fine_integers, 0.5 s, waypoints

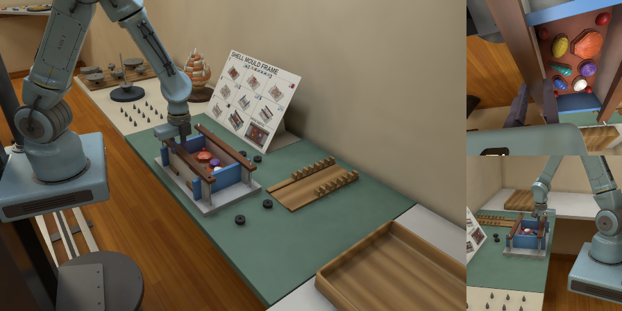R 420 -91 122, 0 0 -100, 96 27 0, 23. Base. Camera 265 -962 657, 29 78 -55, 94 -35 0
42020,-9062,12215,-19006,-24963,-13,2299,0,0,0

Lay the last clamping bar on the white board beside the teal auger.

42056,-9038,11642,-19057,-24989,54,11,0,10,-1
